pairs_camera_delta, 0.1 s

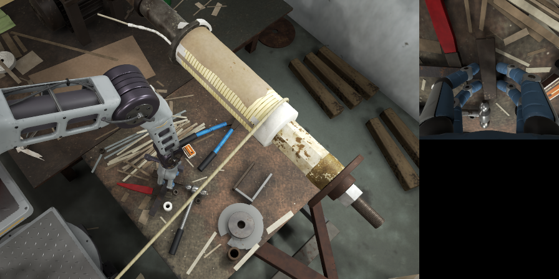R -151 142 1359, -9 45 89, 29 -84 45, 27, tips 19 -24 147, 18 20 146, -18 22 146, -18 -22 146. Camera 1321, 5 -42 -90

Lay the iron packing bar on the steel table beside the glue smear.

position x=-2 y=+2 z=+1 rotation rx=-0.3 ry=-0.3 rz=+0.2 grip=-5 thumb thumb_x=+0 thumb_y=+5 thumb_z=-1 index index_x=+0 index_y=-6 index_z=-2 middle middle_x=+0 middle_y=-6 middle_z=-2 ring ring_x=+0 ring_y=+5 ring_z=-1
